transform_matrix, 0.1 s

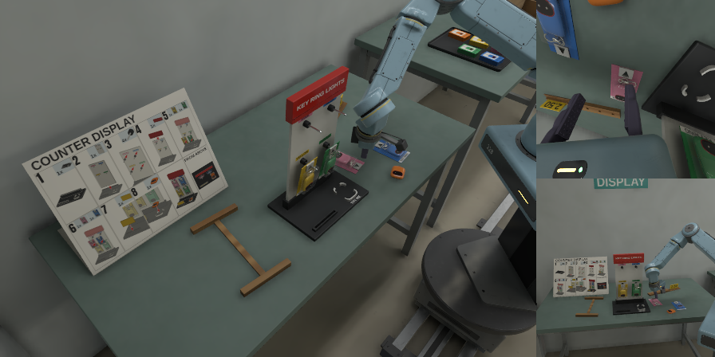R 523 -91 76, -10 -22 -97, 30 92 -24, 61. Base. Camera 863 776 850, -5 -71 -70, -100 7 0
matrix: -0.949 0.300 -0.098 0.523 0.315 0.922 -0.224 -0.091 0.023 -0.244 -0.970 0.076; gripper: 0.061
base: 0.000 0.000 0.000

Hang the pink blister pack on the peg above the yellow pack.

matrix: -0.907 0.418 -0.051 0.539 0.421 0.900 -0.117 -0.103 -0.003 -0.127 -0.992 0.076
